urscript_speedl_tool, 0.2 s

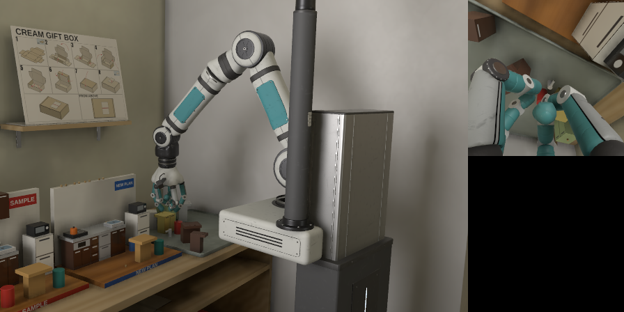R -209 408 1592, 1 99 13, -49 -11 86, 30, tips 0 -23 133, -13 4 121, 15 20 147, 12 -17 93, -23 -8 147. Base. Camera 534, 0 14 99, 100 -3 0

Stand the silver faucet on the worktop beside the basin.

speedl(in_tool([-0.078, 0.133, 0.107, 0.02, -0.05, 0.20]), a=5)
rq_move(208)
set_thumb([0.000, 0.000, 0.000])
set_index([0.000, 0.000, 0.000])
set_middle([0.000, 0.000, 0.000])
set_ring([0.000, 0.000, 0.000])
set_little([0.000, 0.000, 0.000])
set_base([0.000, 0.000, 0.00])
